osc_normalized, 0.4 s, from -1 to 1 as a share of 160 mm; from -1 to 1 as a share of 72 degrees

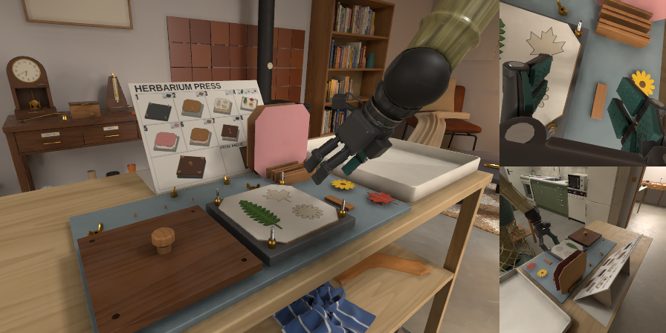R 784 -162 936, 58 -16 -80, -27 -96 0, 82. Base. Camera 555 380 1140, 60 -72 -34, -77 -64 1

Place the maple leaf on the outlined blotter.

[-0.267, -0.500, -0.051, 0.000, 0.000, 0.000, -0.47, 0.000, 0.000, 0.000]
